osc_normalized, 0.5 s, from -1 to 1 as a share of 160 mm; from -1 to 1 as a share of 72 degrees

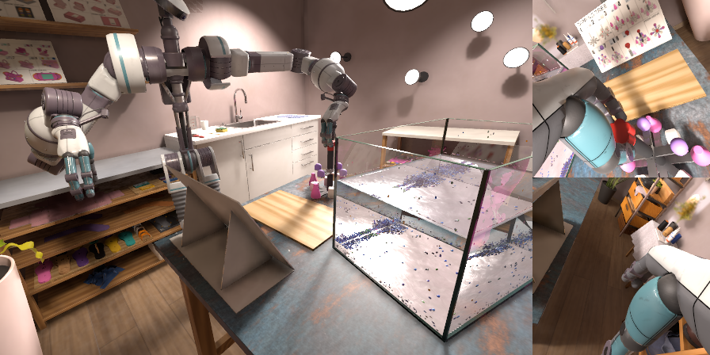R 447 -363 252, 0 0 -100, 100 0 0, 119, tips 21 -14 152, 30 130 154, 6 130 155. L 461 523 238, 1 0 -100, -47 88 0, 38, tips 23 -29 152, 29 -87 155, 5 -88 155. Camera 1262 -199 470, -84 42 -34, 47 88 -7

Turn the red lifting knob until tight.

[0.001, 0.002, 0.000, 0.000, 0.000, 0.000, -1.00, 0.000, 0.000, 0.000, 0.000, 0.000, 0.000, 0.000, 0.000, 0.000, 0.006, 0.021, 0.000, 0.002, -0.003, -0.746, 0.61, -0.009, -0.003, 0.005, 0.000, 0.000, 0.000, 0.000, 0.000, 0.000]
